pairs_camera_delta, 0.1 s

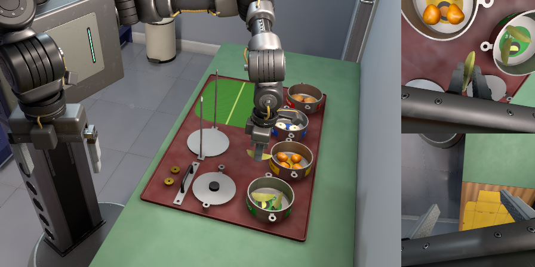R -247 57 715, 0 77 64, 100 -1 2, 110. L 164 59 1130, -2 76 65, -27 62 -74, 16. Base. Camera 867, 1 -77 -64

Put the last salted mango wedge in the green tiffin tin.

R: position x=+0 y=+1 z=+0 rotation rx=+0.1 ry=+0.0 rz=+0.0 | L: position x=+1 y=+34 z=-47 rotation rx=-0.4 ry=+8.8 rz=+6.6 grip=-1 | base forward=+0 left=+0 turn_left=+0.0
